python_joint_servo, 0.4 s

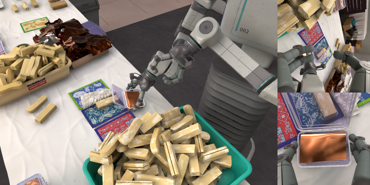R joints -16 23 -11 124 -10 -84 152, 414 -391 827, 39 -34 -86, -66 -75 0, 116, tips 0 -68 145, 12 65 147, -12 65 146. L joints 66 -1 -88 109 18 -87 -124, 442 -238 1067, 63 -38 -67, 40 -58 71, 40, tips 0 29 130, 12 -28 131, -12 -28 131. Torso joints 313. Camera 986 81 1641, -55 -42 -72, -61 79 1
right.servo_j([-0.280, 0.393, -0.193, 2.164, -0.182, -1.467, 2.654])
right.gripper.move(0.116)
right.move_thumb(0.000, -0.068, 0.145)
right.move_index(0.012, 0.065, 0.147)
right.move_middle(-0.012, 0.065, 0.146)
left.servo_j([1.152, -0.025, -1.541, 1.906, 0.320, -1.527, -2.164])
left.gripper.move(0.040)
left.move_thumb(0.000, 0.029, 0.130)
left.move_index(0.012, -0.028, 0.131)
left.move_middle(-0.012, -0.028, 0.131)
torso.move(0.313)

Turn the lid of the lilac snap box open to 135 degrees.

right.servo_j([-0.279, 0.393, -0.193, 2.165, -0.182, -1.469, 2.653])
right.gripper.move(0.099)
right.move_thumb(0.000, -0.052, 0.148)
right.move_index(0.012, 0.052, 0.149)
right.move_middle(-0.012, 0.052, 0.148)
left.gripper.move(0.039)
left.move_thumb(0.000, 0.030, 0.130)
left.move_middle(-0.012, -0.029, 0.131)
